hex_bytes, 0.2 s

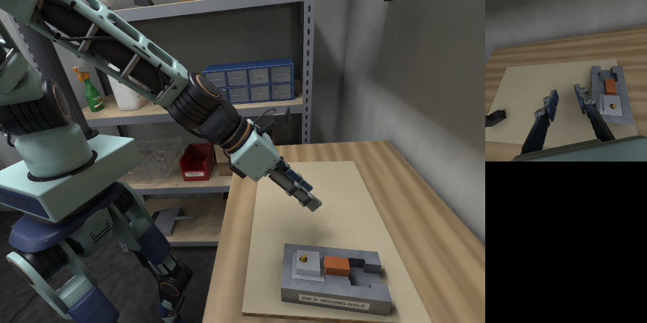R 95 325 412, 65 76 6, 11 -1 -99, 40. Camera 459, -5 50 86, 99 10 0

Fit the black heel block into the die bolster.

7E05B98118F48026D4798
